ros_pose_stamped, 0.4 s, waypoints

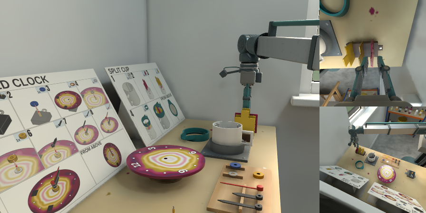R 861 514 110, -1 0 -100, 100 0 -1, 24. Camera -163 440 312, 90 38 -20, 39 -92 -1
pose: {position: {x: 0.8607, y: 0.5139, z: 0.1098}, orientation: {x: -0.707, y: -0.707, z: 0.003, w: 0.002}}
gripper: {position: 0.0245}

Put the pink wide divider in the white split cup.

pose: {position: {x: 0.8608, y: 0.5136, z: 0.1028}, orientation: {x: -0.711, y: -0.704, z: 0.002, w: 0.001}}
